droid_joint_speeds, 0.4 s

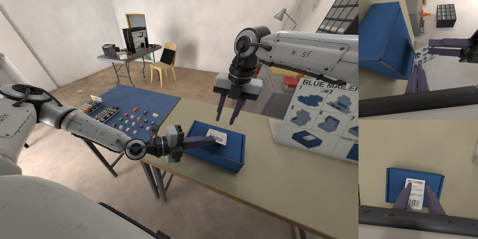R joints 108 2 -102 60 -70 88 57, 540 6 158, 4 0 -100, -2 -100 0, 40. L joints 85 58 -123 131 -57 -31 45, 446 34 120, 60 -79 -14, 21 -2 98, 0. Torso joints 316. Base. Camera 147 33 472, 68 29 -67, 40 -92 0

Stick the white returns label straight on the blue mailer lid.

[-0.21, -0.06, -0.10, 0.03, -0.12, -0.21, 0.05, 0.68, -0.13, -0.03, 0.02, -0.09, -0.08, 0.02, 0.09, 1.00, 0.001, 0.000, 0.000, 0.000]
